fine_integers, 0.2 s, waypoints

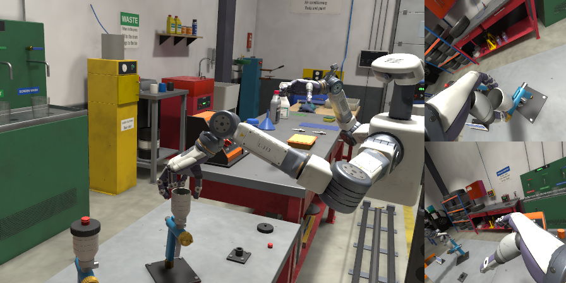R 452 -77 470, -1 90 -43, 94 16 31, 96, tips 15 -12 123, 21 106 124, 4 106 125, -13 107 122, -28 104 102. L 480 671 264, 0 -1 -100, -85 -52 0, 62, tips 15 -8 125, 23 -85 126, 6 -85 125, -10 -40 66, -21 -39 59. Base. Camera -91 1501 654, 49 -84 -24, -86 -51 5
45186,-7667,46978,-12717,-18374,-11516,9600,1494,-1202,12307,2112,10563,12425,394,10632,12533,-1255,10667,12163,-2813,10436,10223,47990,67121,26447,27347,-15385,123,6207,1477,-824,12459,2339,-8522,12553,625,-8541,12535,-980,-4018,6627,-2130,-3901,5944,0,0,0

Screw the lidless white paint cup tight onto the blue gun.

45117,-7698,47011,-12709,-18376,-11525,9600,1492,-1200,12307,2112,10562,12425,393,10631,12533,-1256,10666,12164,-2813,10435,10224,47875,67255,26537,30223,-8490,-4,6210,1472,-777,12460,2334,-8503,12553,627,-8523,12533,-982,-4019,6629,-2110,-3903,5957,-2,4,2
